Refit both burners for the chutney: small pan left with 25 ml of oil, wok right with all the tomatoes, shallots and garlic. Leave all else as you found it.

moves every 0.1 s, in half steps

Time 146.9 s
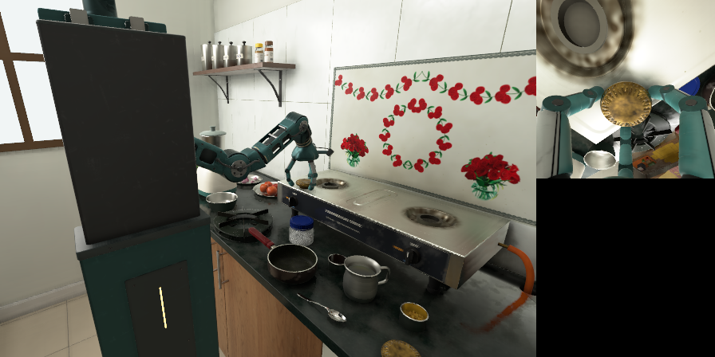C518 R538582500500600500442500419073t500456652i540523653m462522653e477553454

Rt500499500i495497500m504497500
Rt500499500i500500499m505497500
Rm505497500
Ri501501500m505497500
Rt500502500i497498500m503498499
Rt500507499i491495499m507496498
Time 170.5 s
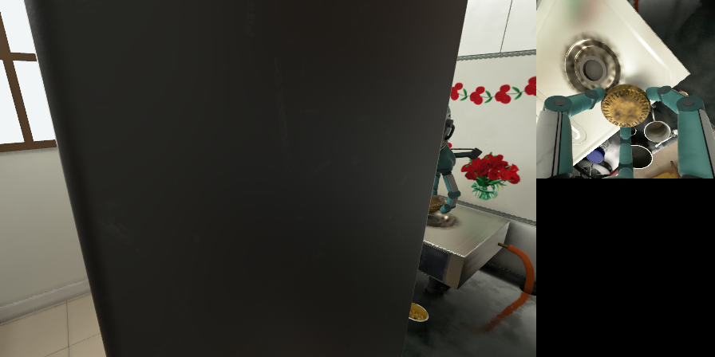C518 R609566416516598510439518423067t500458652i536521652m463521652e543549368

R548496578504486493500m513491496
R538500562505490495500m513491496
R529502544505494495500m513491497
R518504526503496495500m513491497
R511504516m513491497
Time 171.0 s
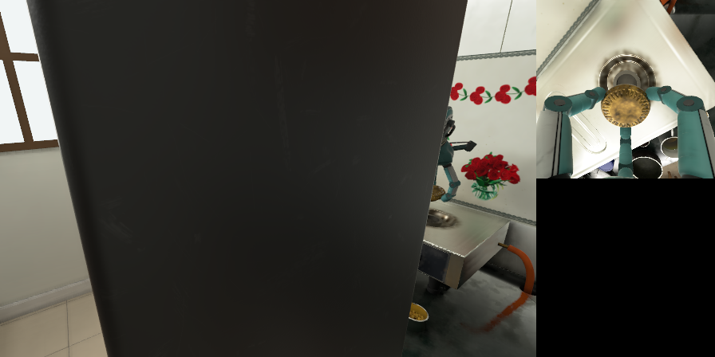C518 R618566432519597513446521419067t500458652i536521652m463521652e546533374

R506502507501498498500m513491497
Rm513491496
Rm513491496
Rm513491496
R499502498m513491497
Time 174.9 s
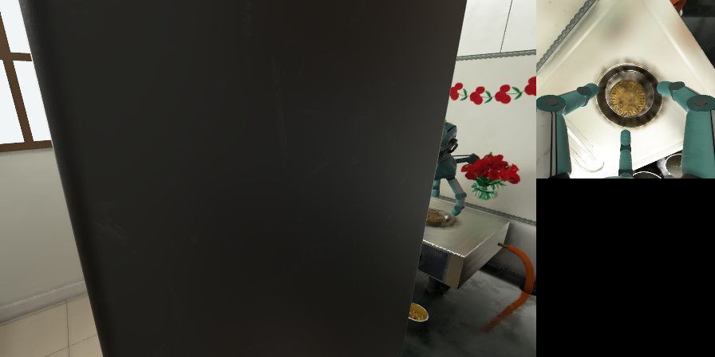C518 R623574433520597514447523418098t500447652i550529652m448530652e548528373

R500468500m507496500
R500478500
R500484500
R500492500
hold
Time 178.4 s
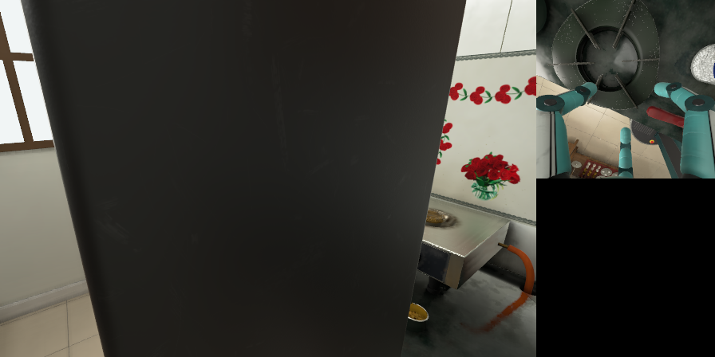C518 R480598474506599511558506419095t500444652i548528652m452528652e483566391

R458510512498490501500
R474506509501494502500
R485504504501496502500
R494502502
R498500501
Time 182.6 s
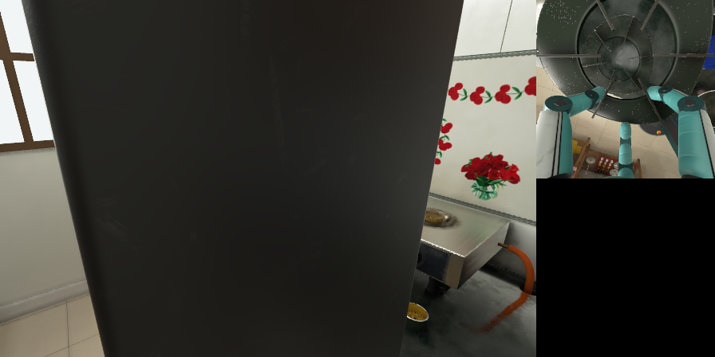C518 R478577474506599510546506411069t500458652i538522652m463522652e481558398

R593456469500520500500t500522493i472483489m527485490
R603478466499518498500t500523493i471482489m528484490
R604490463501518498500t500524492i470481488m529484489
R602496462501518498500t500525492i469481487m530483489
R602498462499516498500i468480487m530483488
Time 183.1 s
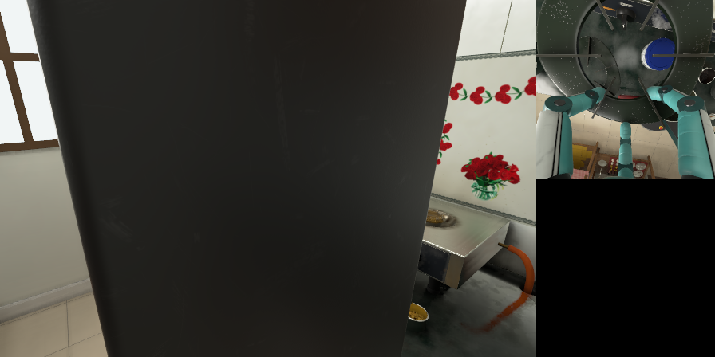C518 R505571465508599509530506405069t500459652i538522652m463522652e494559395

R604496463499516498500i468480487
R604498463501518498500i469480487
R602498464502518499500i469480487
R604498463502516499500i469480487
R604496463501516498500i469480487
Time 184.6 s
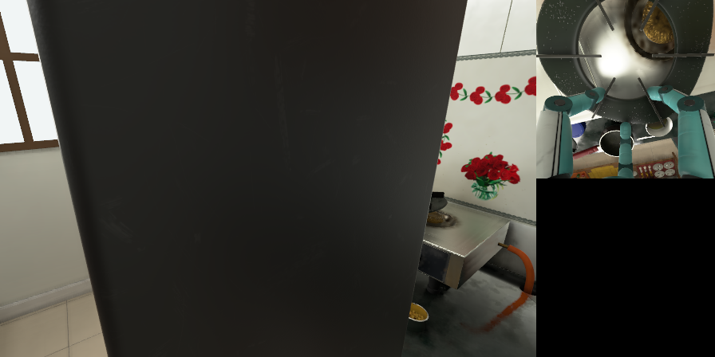C518 R589571436510599504483505402069t500458652i538522652m463522652e536547378

R585496469501514498500i469479487m530484488
R564496476501510496500i469479486m531484488
R545496484501506496500i469479486m531484488
R528496490501504498500i469479486m531484488
R517494495501504498500i469478487m531484488
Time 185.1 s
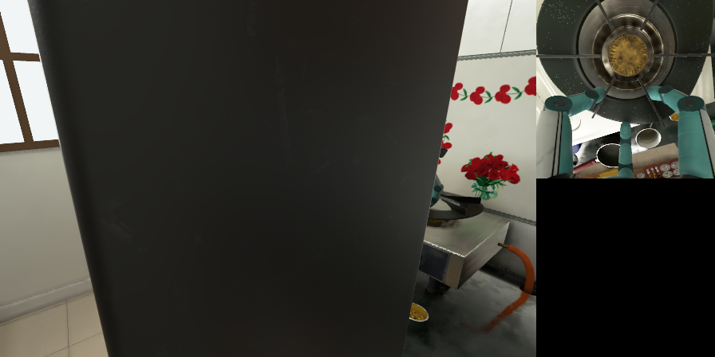C518 R605571430511599503475506403069t500458652i538522652m463522652e544537374

R508496498i470478487m531484488
Ri470478486m531484488
Ri470478486m531484488
Ri470478486m531484488
Ri470478486m531484488
Ri470478487m530484489
Ri470478487m530484489
R498496501i470478487m530484489
Ri470478486m530484488
Ri470478486m530484489
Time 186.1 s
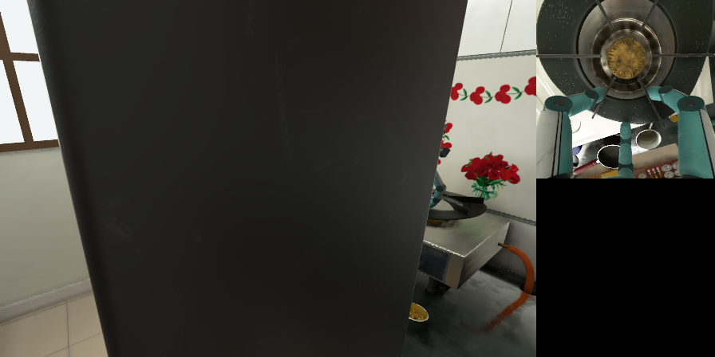C518 R606571430511599503474506404069t500458652i538522652m463522652e544537374

Ri470478486m530484489
Ri469478486m530484489
R499508498i469478486m530484489
R498528501i470478486m530484489
R498542501i470478486m530484489
R498540501i470477486m530484489
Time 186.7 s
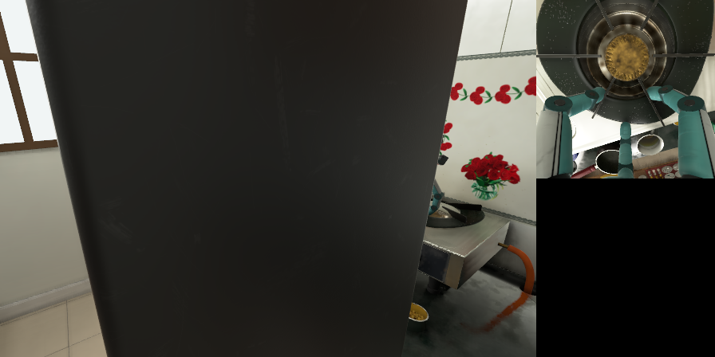C518 R606578430511599503474506404069t500458652i538522652m463522652e543540374

R498532501i470477486m530484489
R500520500i470477486m530484489
R498510499i470477486m530485489
Ri470477486m530485489
Ri470477487m529485490
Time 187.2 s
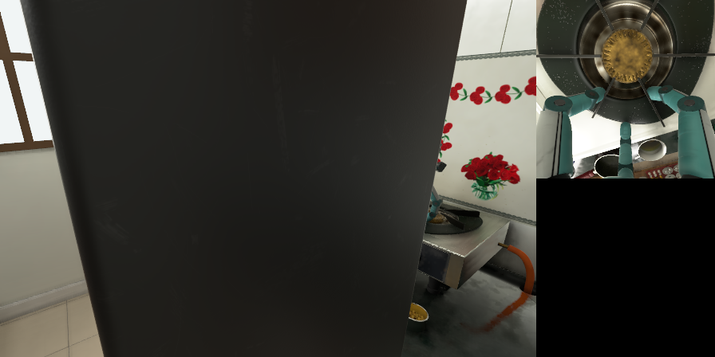C518 R605581430511599503474506404069t500458652i538522652m463522652e543542373

Ri470477487m529485490
Ri470477487m529485490
R500506500t500513497i484488495m515492496
Rt500499500i499500500m501500500
Ri501500500m499500500
R500504500t500499500i501501500m498501500
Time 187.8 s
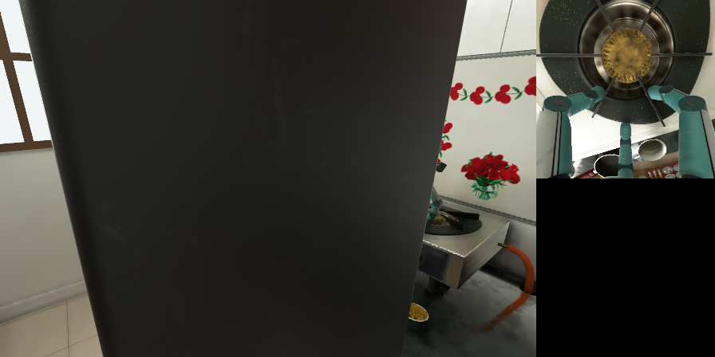C518 R606582430511599503474506404072t500456653i539523653m462522652e543541373

Rt500499500i501501500m497502501
Rt500498500i502501500
Rt500491500i507504500m491505501
Rt500491500m489507500
Ri504503500m489507500
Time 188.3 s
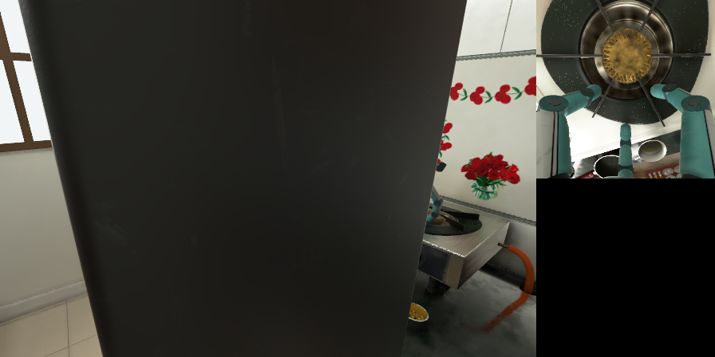C518 R606581430512599503474506404084t500449653i545526653m458524652e542542373

Rt500498500m489506500
Rm491505500
Rm492505500
hold
hold
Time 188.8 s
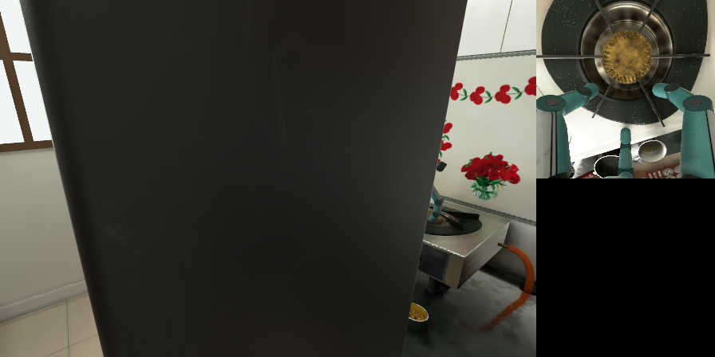C518 R606581430512599503474506404092t500447653i546527653m452528652e542542373

R498496501m495503501
R498480501
R500462500500500500500m500500501
R499452498m505497500
R500454500m506496500
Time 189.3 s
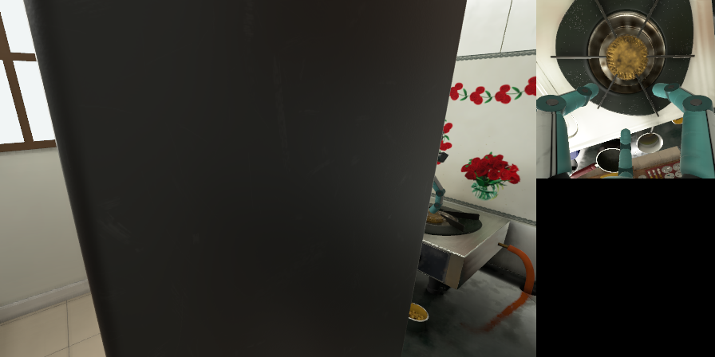C518 R606573430512599503474506404093t500447653i546527653m450529653e543539374

R500466500
R500476500
R500482500
R500490500
hold
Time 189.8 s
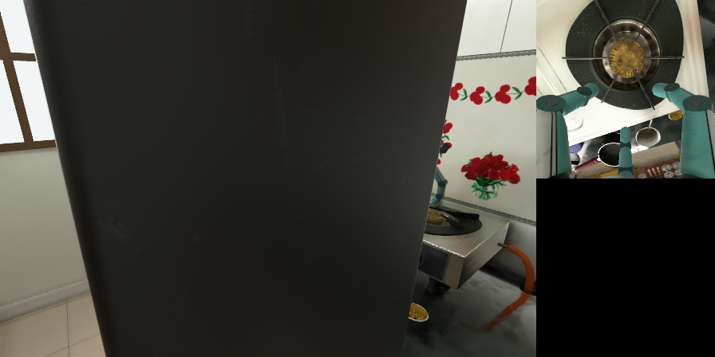C518 R606568430512599503474506404090t500447653i546527653m453527653e544536375

hold
hold
R475500509500496500500t500497500i503502500m498501500
R451500517500490500500
R424502527500486500500
R407502531500482500500
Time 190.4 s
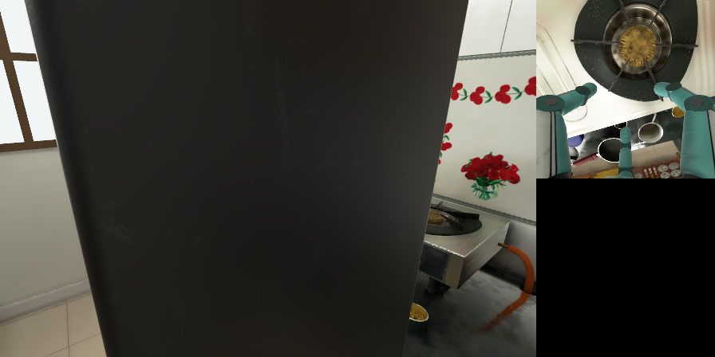C518 R597568433512599504480507402095t500444653i548528653m452528653e540542376

R400504535498480501500
R400508535498482501500
R402514535500482500500
R401518533501480502500
R401520533499480502500
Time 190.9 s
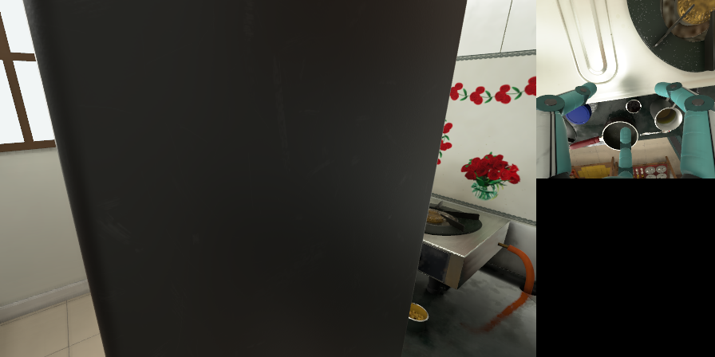C518 R570571442511599506497507400096t500444653i549528653m451528653e527554381

R404524534499482502500
R404528534500482500500
R406530534500480500500
R405534532501480502500
R406534534501482502500
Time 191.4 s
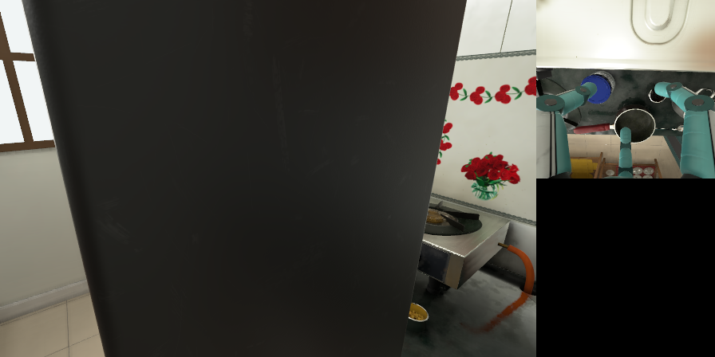C518 R544579452510599508515506401096t500444653i549528653m451528653e513563385

R408534533500482500500
R408534533500480500500
R405534532500480500500
R405534532501482502500
R405534532501482502500
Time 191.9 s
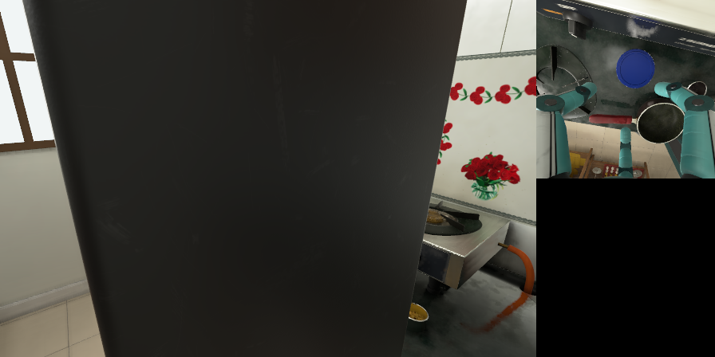C518 R519588460508599509532506405096t500444653i549528653m451528653e500568386

R406534534500480500500
R408534533500480500500
R405536532501482502500
R405534532501482502500
R407532531500482500500
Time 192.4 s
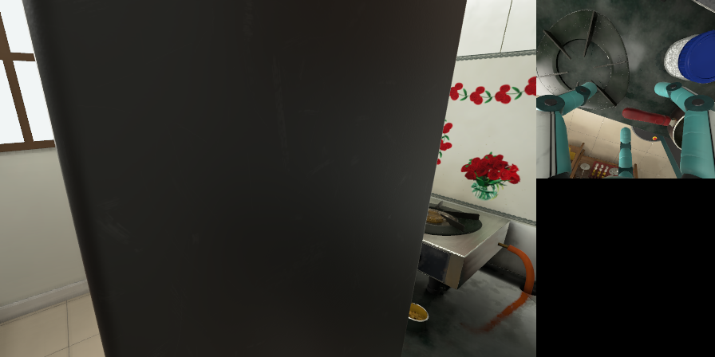C518 R493598469506599510548506413096t500444653i549528653m451528653e488568389

R415530529502482499500
R426526526502484499500
R443520520501488502500
R459514515501492502500
R474510509
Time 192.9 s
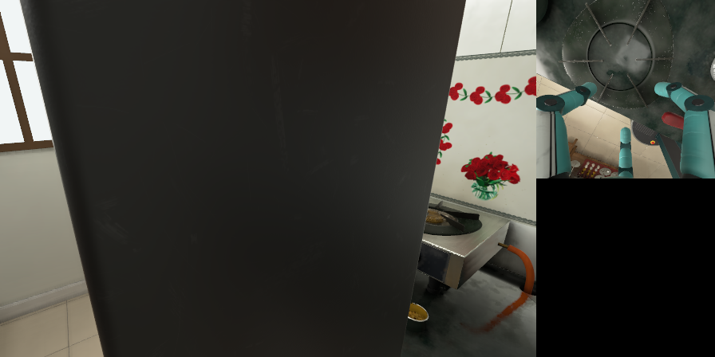C518 R475604476505599510559505419096t500444653i549528653m451528653e480566392

R485504506502496499500
hold
R498500501
hold
hold
hold
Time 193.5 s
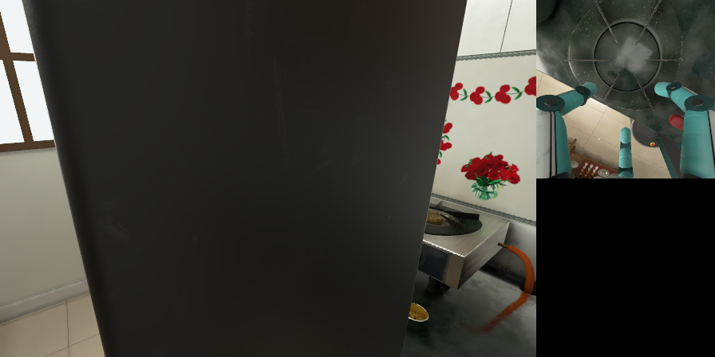C518 R473605477505599511560506421096t500444653i549528653m451528653e479566392

R501520498
R501540498
R501550496
R501550498
R501544498500498500500
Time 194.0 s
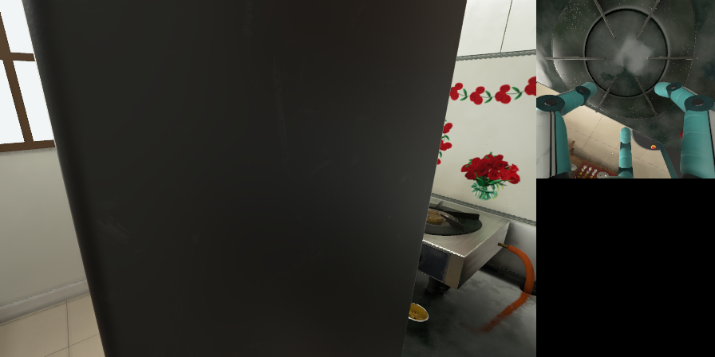C518 R473616476505599511561506421096t500444653i549528653m451528653e479568390

R500534500
R500522500
R500512500
R499508498
hold
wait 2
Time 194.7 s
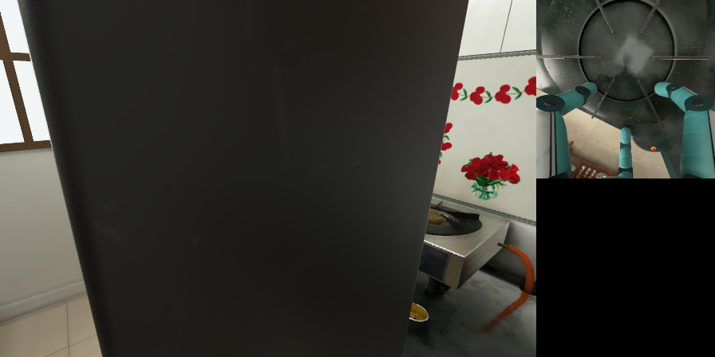C518 R473619476505599511561506421095t500444653i549528653m452528652e480568390

R500506500t500506500i495497500m505497500
Rt500511500i490494500m510494500
Rt500512500i490494500m511494500
R501504502t500512500i490494500m511494501
Rt500505500i496497500m509495501
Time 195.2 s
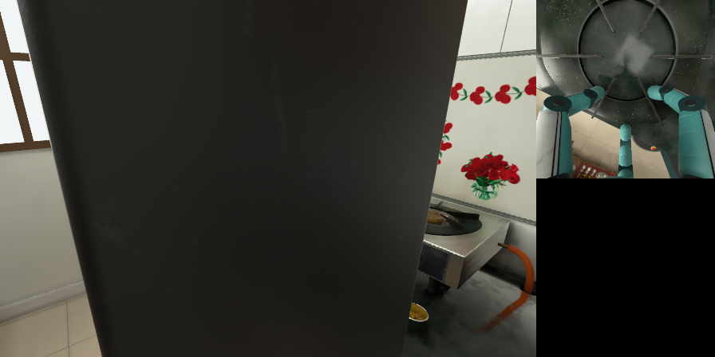C518 R473619476505599510561506421073t500457653i539522653m459524652e480568390

Rt500501500i499500500m501500501
Rt500509497i488493497m512493497
R502504501t500519495i476486493m524486493
R502500501t500526492i468482487m532481488
R502480501
R502454501
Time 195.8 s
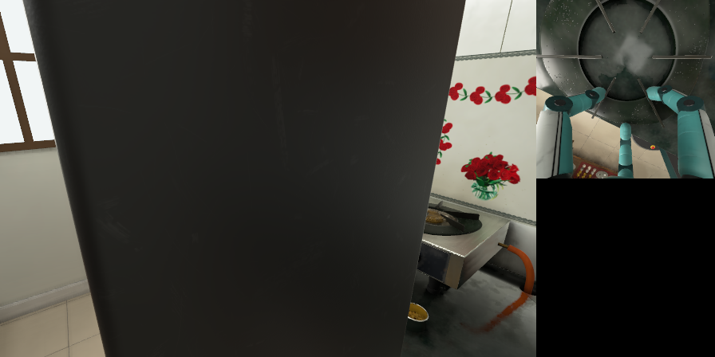C518 R473617476505599510561505421069t500459652i537521652m461522652e480568390

R501420502504502499500
R500398500502506499500
R498390501502508499500
R500392500502510499500
R510396499502512499500
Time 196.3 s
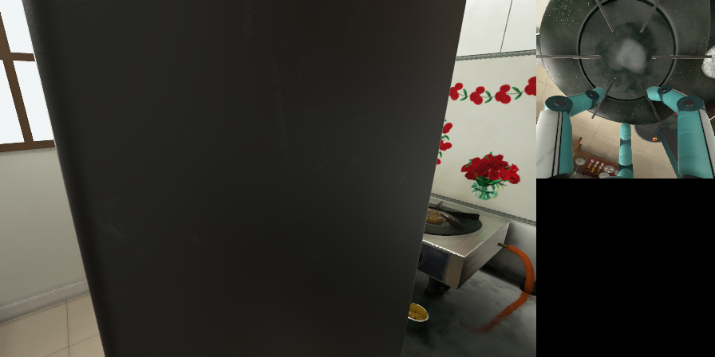C518 R474591476505599511556506417069t500459652i537521652m461522652e479563394

R526400497500514500500
R552418492500514500500
R576438490501514498500
R592462487501514498500
R601476489502514499500
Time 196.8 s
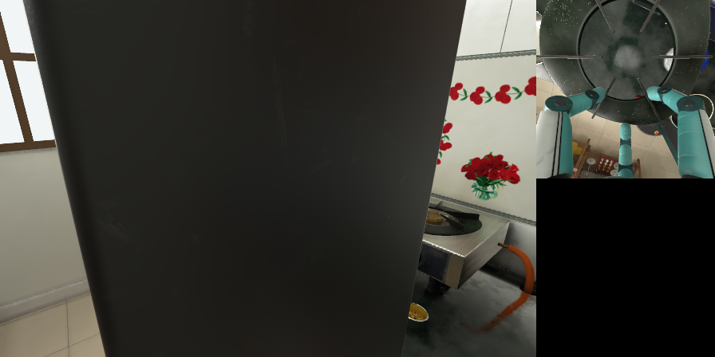C518 R491575474506599510544506411069t500459652i537521652m461522652e487556398

R602490487500512500500
R602494487499512498500
R600498487501512498500
R598496488503510497500
R584496488501508498500
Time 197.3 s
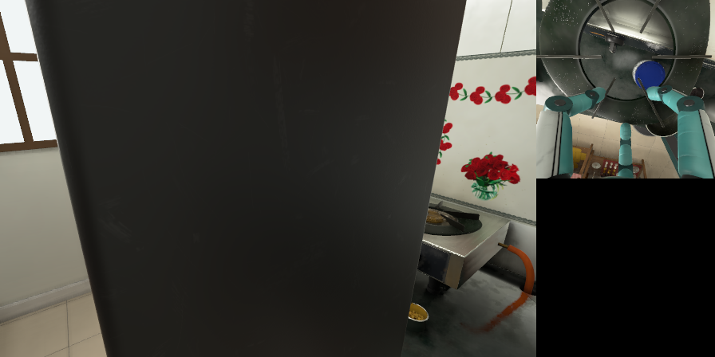C518 R519574470508599509535506406069t500459652i537521652m461522652e501554397

R564496491501506498500
R534498495501504498500
hold
hold
hold
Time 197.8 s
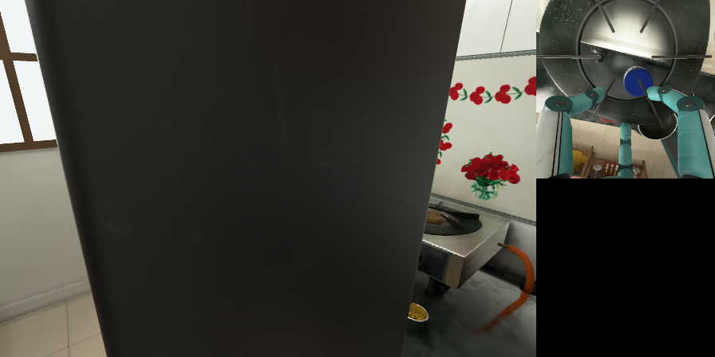C518 R525574470508599509533506406069t500459652i537521652m461522652e505553396

hold
R501498498502500499500
B504500499
B517500494
B532500487
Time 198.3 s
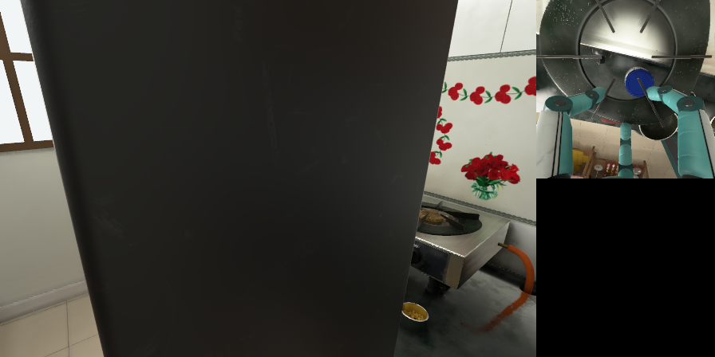C518 R525574472508599510531507405069t500459652i537521652m461522652e504553398

B544499481
B547499479
R497500505 B541499483
B527500489
B513500496
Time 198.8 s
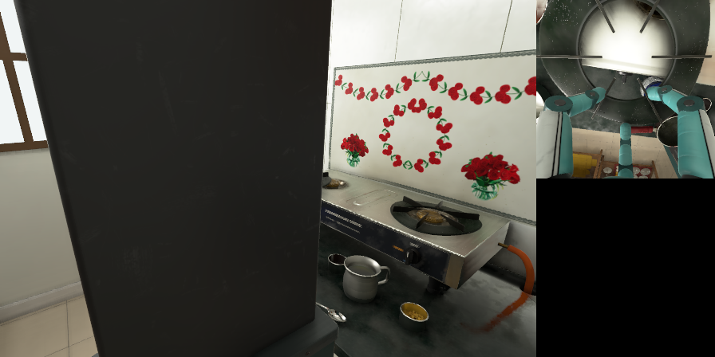C518 R521575488509599508526505404069t500459652i537521652m461522652e497553414

B513500503
B526500509
B541500513
B548501514
B546501514
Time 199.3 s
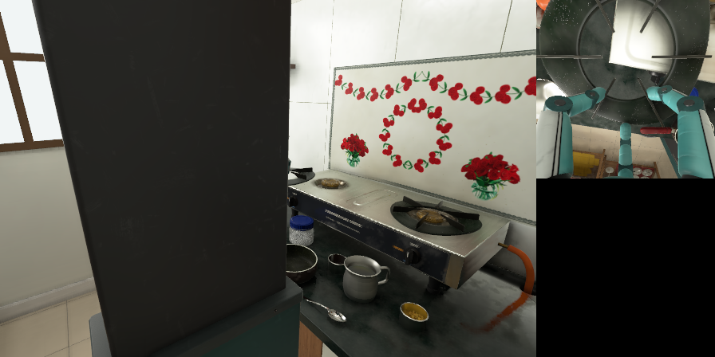C518 R505575504508599509530506405069t500459652i537521652m461522652e486553428

B536500510
B519500504
hold
hold
hold
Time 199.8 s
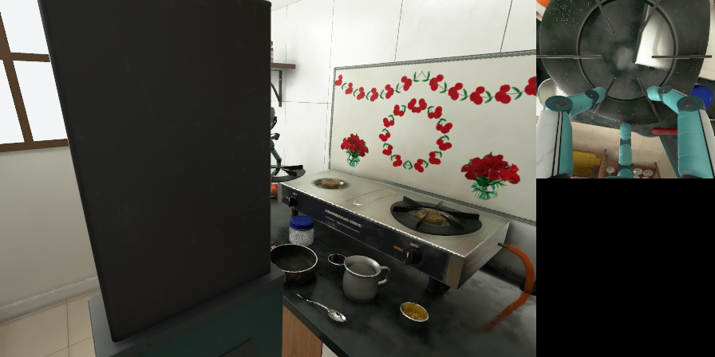C518 R500574509508599509531506405069t500459652i537521652m461522652e479553436

hold
hold
hold
hold
R523494494502504499500
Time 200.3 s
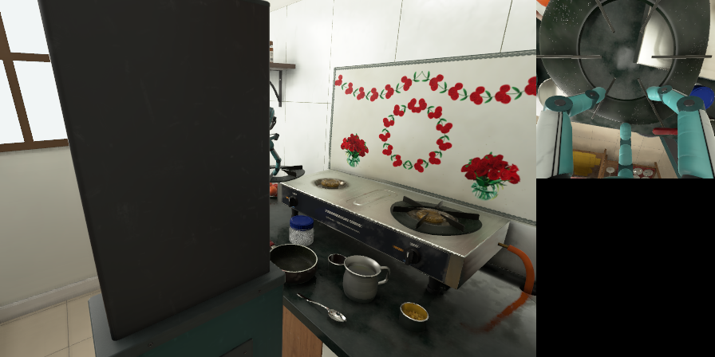C518 R500574509508599509531506405069t500459652i537521652m461522652e479553436

R547494491502508499500
R574492490502514499500
R590490488501518498500
R599488483501518498500
R601488483502518499500
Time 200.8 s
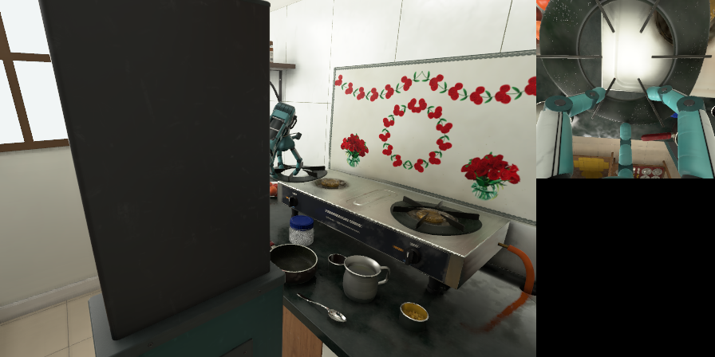C518 R522573506509599508517506402069t500459652i537521652m461522652e489548434

R600488485502518499500
R598488486501518498500
R588488487501516498500
R575490488501514498500
R558492491503510497500
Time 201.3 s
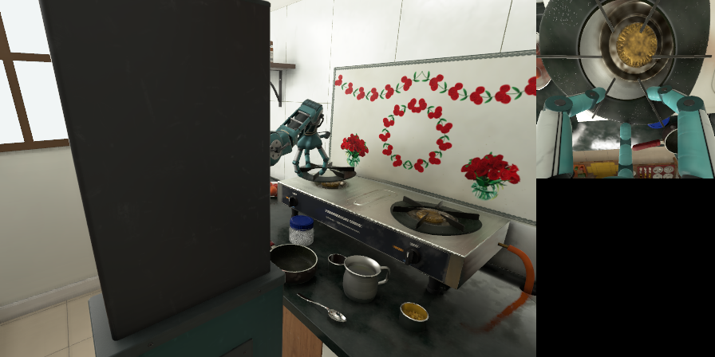C518 R546571503510599506502506400069t500459652i537521652m461522652e501535432

R542492493503508497500
R526494497501506498500
R516494498
hold
hold
hold
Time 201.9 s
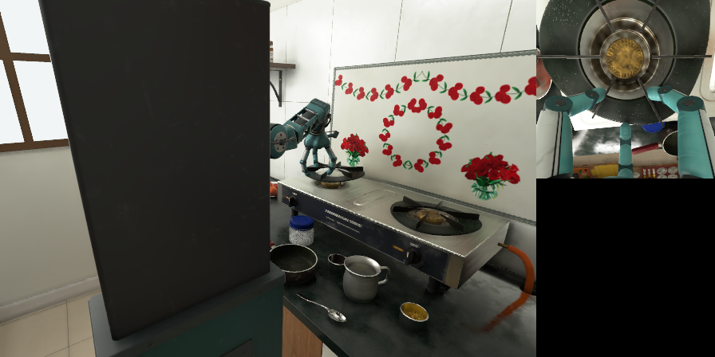C518 R551570502510599506499507400069t500459652i537521652m461522652e504530431

hold
R499518502
R499540502
R498546501
R500536500
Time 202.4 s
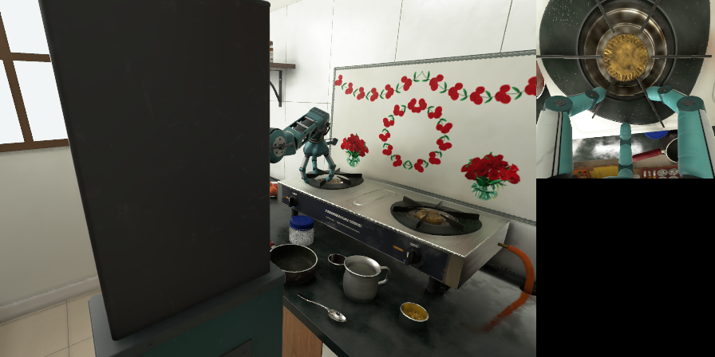C518 R551578502510599506499506400069t500459652i537521652m461522652e503533431

R500524500
R500516500
hold
hold
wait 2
R502500499
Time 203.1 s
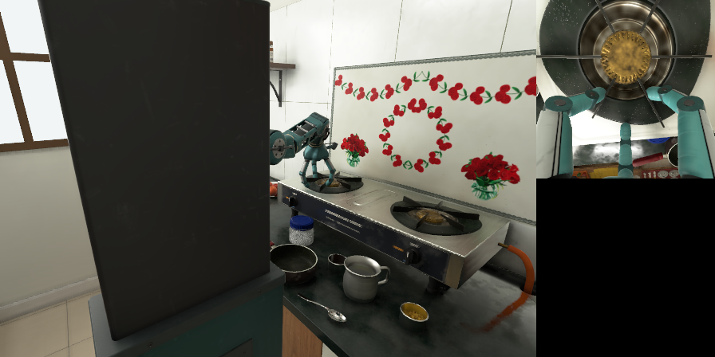C518 R551581502510599506499506400069t500459652i537521652m461522652e503534431

hold
hold
R502502499499500498500t500518495i476487492m524486492
Rt500506499i492495499m508495499
Rt500499500i501500500m499500500
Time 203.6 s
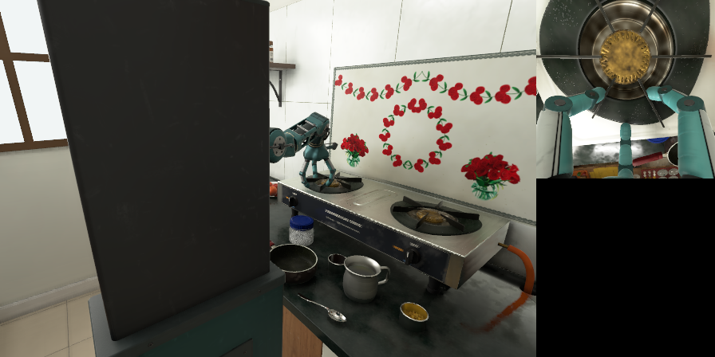C518 R551581502510599505499506400070t500458652i537521652m461522652e503532431

Rt500499500m499501500
Rt500498500i501501500m498501500
Rt500498500i501501500m497502500
Rt500494500i505503500m494503501
Rt500491500i507504500m490506501
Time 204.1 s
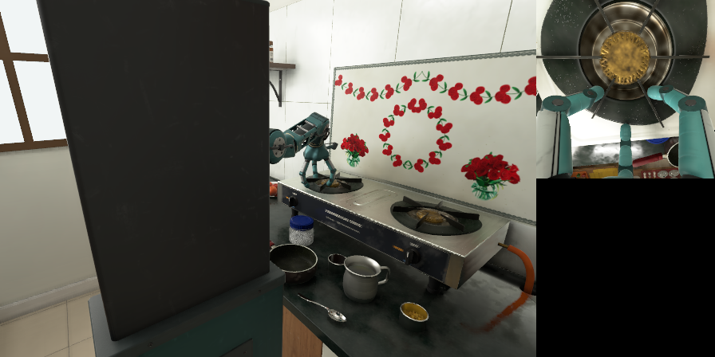C518 R551581502511599506499506400076t500454653i540523653m459524652e503533431

Rm490506500
Rm490506500
Rm492505500
Rm493504500
Rm495503500
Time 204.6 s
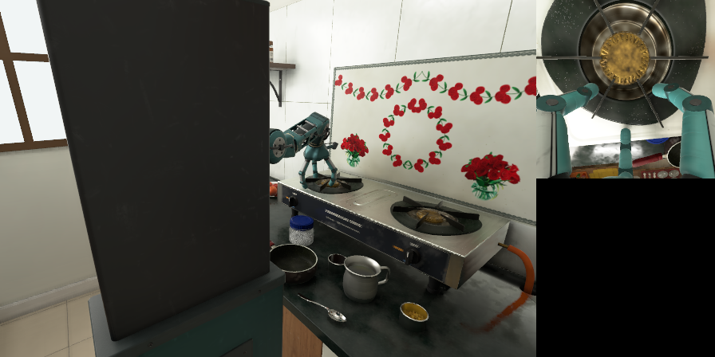C518 R552581502511599506499506400093t500447653i546526653m450529652e503533431

hold
R498500501m497502500
R498486501
R498468501m499501500
R500454500m504498500
R500452500m506496500
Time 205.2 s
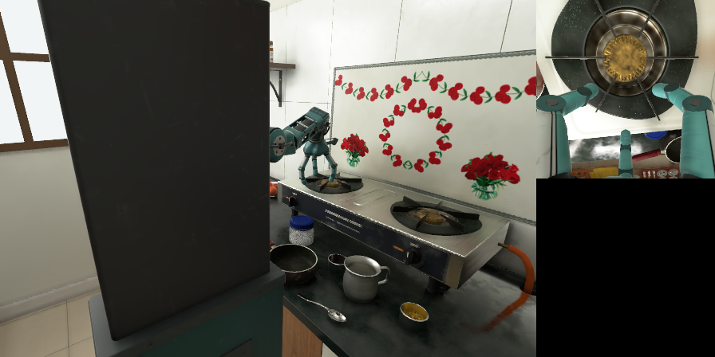C518 R551576502511599506499506400094t500447653i546526653m448530652e503532431

R500458500
R500470500
R500480500m502499500
R500486500
hold
